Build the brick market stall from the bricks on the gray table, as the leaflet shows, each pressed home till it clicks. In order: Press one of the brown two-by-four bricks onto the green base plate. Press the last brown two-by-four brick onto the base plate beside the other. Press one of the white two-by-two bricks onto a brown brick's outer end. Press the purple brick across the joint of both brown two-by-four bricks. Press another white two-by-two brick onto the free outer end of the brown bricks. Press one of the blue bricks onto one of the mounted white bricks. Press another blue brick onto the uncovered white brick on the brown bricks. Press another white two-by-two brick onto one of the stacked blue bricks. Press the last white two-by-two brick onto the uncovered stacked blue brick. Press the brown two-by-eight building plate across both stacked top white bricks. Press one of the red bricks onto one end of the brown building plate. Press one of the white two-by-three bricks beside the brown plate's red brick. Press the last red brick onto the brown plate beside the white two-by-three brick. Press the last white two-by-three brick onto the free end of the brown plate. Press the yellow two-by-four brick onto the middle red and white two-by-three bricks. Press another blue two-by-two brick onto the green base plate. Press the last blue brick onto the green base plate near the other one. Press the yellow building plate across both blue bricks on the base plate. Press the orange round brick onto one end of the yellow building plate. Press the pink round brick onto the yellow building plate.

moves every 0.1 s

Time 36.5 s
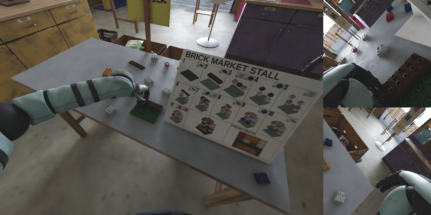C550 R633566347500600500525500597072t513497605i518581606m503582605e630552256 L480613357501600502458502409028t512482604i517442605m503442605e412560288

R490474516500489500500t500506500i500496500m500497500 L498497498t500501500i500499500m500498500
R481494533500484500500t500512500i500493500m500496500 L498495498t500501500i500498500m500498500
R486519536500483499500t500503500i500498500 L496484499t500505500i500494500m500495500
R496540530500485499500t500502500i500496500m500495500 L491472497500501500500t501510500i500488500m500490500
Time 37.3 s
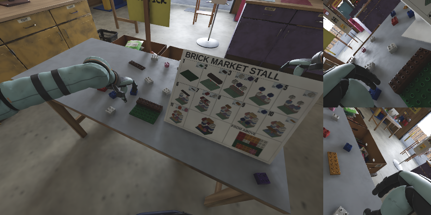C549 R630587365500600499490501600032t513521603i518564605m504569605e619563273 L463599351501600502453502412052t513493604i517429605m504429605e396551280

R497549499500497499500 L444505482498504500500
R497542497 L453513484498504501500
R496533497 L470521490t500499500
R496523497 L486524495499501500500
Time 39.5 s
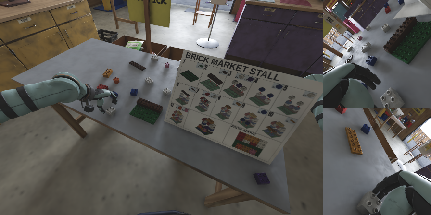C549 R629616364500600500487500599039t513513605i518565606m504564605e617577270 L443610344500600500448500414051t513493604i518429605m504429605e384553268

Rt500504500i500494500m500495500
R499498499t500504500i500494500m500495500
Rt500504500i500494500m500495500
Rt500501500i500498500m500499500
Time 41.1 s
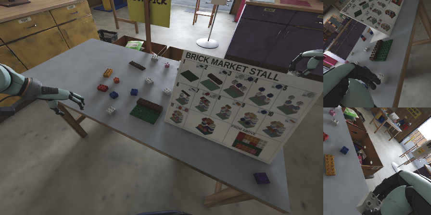C549 R634571364501600501488499599026t513519604i517557605m503557605e620556275 L418593325500600501414501449051t513493604i518429605m503429605e371542247

R487443506501501499500
R483444507 L499499498
R480445508501502499500
R476447509502503499500
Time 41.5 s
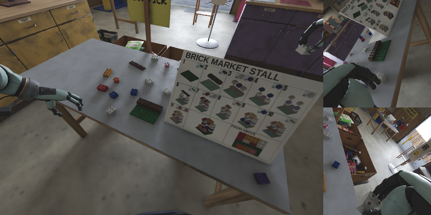C549 R626547368502600502490498599026t513519604i517557605m503557605e614543283 L417593324500600500413500450051t513493604i518429605m503429605e371542246

R472449509502503499500
R468452509501504498500
R464456509501505498500 L500498499
R458461509502506498500
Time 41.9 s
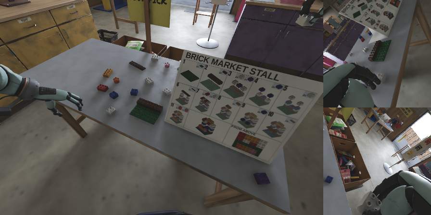C549 R611526372505600504497497600026t513519604i517557605m503557605e604529290 L417593324500600500413500450051t513493604i518429605m503429605e371542246

R454467507502508498500
R451478505502510498500
R450490502502511498500
R456500499502510499500
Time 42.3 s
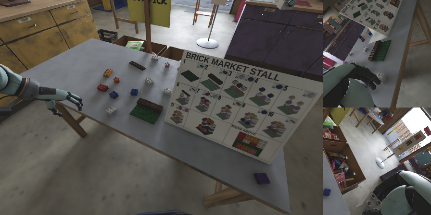C549 R590519374509599506512493599026t513519604i517557605m503557605e594526295 L418593324500600500413500450051t513493604i518429605m503429605e371542246

R466506497501509500500
R482505497500505500500t501527491
hold
hold
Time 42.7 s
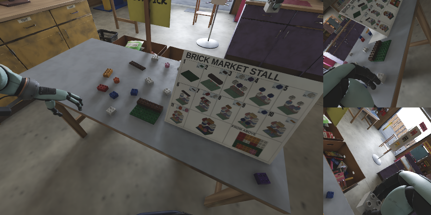C549 R583521374510599506519493598026t512519604i517557605m503557605e593528297 L418593324500600500413500450051t513493604i518429605m503429605e371542246

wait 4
R501499498
hold
hold
hold
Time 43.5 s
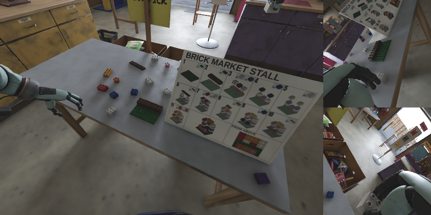C549 R583521374509599505518493598026t512519604i517557605m503557605e593528297 L417593324500600500413500450051t513493604i518429605m503429605e371542246

B502504500
B508513500
B514523500
B515526501
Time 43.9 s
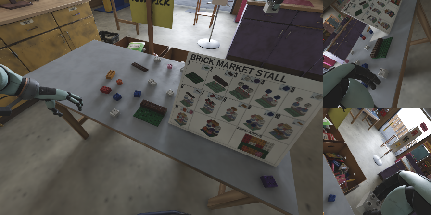C549 R582521374509599506518493598026t512519604i517557605m503557605e590528298 L417592324500600500413500450051t513493604i518429605m503429605e369542247

B511519501
hold
hold
hold
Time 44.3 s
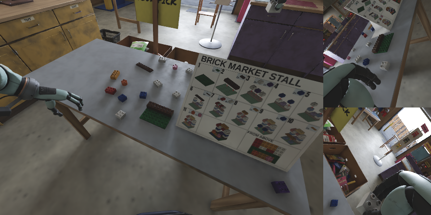C549 R584521373509599506519493598026t512519604i517557605m503557605e593528296 L418592324500600501413500450051t513493604i518429605m503429605e371541245

hold
hold
hold
R498498499
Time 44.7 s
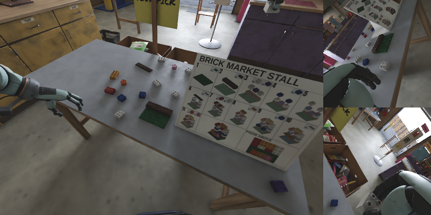C549 R583521374510599505518493598026t512519604i517557605m503557605e593528296 L418593324501600500413500450051t513493604i518429605m503429605e372542246

hold
hold
hold
R486502497500498500500
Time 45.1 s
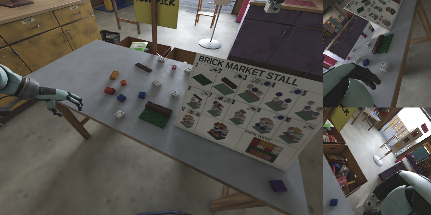C549 R582521374509599506518493598026t512519604i517557605m503557605e592528297 L417593324500600500413500450051t513493604i518429605m503429605e371542246

R471505496500497499500
R459508494501496499500
R451512491501496499500
R447515490501497499500
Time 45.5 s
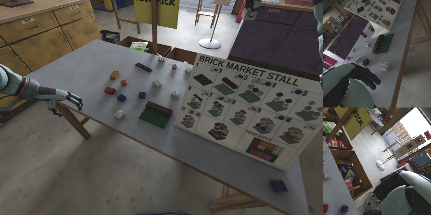C549 R563526371511599508512491599026t512519604i517557605m503557605e590532299 L417593324500600500413500450051t513493604i518429605m503429605e371542246

R446518491t503527491m501490496
R446521491500499500500
R447522491500500499500
R449524490501501499500
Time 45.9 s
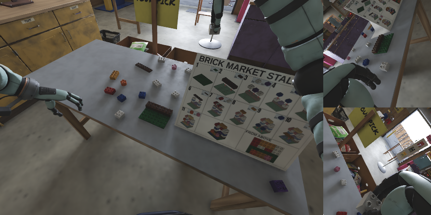C549 R539536367513599509512490599026t512519604i517557605m504557605e582536303 L418593324500600500413500450051t513493604i518429605m503429605e371542246

R450527490501502499500
R452529490501504499500
R454531490501505500500e468514507
R455534490500505500500
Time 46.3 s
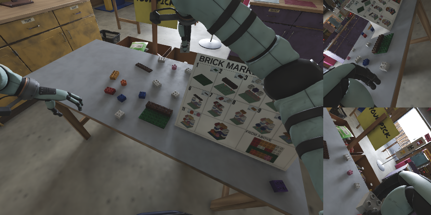C549 R517551363515598509518488598026t512519604i517557605m504557605e569541306 L418593324500600500413500450051t513493604i518429605m503429605e372542246

R457537490500505499500
R460539490501506499500
R463540490501507500500
R466543490501507500500
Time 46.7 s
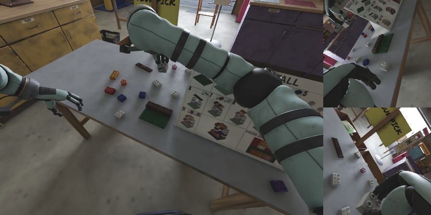C549 R499569360518598508527487595026t512519604i517557605m504557605e555547306 L418593324500600500413500450051t513493604i518429605m503429605e372542246

R470546489501507499500
R475549489500507499500
R479550490500506500500
R486546491501504500500
